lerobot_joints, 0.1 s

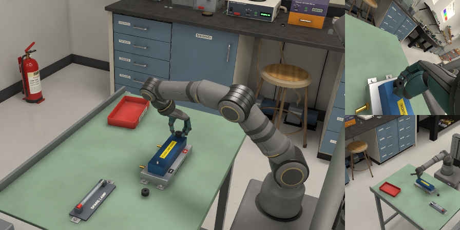R joints -21 37 -36 76 -6 98 132, 455 -94 83, 0 0 -100, -82 -57 0, 18, tips 12 22 105, 18 54 106, 3 52 105. Torso joints 467. Base. Camera 43 1015 842, 32 -80 -50, -92 -40 5
{"j1.pos": -20.9, "j2.pos": 37.2, "j3.pos": -35.7, "j4.pos": 76.1, "j5.pos": -6.2, "j6.pos": 98.0, "j7.pos": 131.9, "grip.pos": 22, "thumb_x.pos": 12.2, "thumb_y.pos": 22.2, "thumb_z.pos": 104.7, "index_x.pos": 18.1, "index_y.pos": 53.9, "index_z.pos": 105.6, "middle_x.pos": 3.5, "middle_y.pos": 52.0, "middle_z.pos": 105.4, "t1.pos": 466.7, "forward.pos": 0.0, "left.pos": 0.0, "turn_left.pos": 0.0}

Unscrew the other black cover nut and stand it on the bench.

{"j1.pos": -27.1, "j2.pos": 26.6, "j3.pos": -34.2, "j4.pos": 90.4, "j5.pos": -19.6, "j6.pos": 82.2, "j7.pos": 116.9, "grip.pos": 3, "thumb_x.pos": 13.2, "thumb_y.pos": 37.2, "thumb_z.pos": 100.6, "index_x.pos": 17.1, "index_y.pos": 42.9, "index_z.pos": 102.6, "middle_x.pos": 4.0, "middle_y.pos": 46.4, "middle_z.pos": 103.8, "t1.pos": 466.7, "forward.pos": 0.1, "left.pos": 0.0, "turn_left.pos": 0.0}
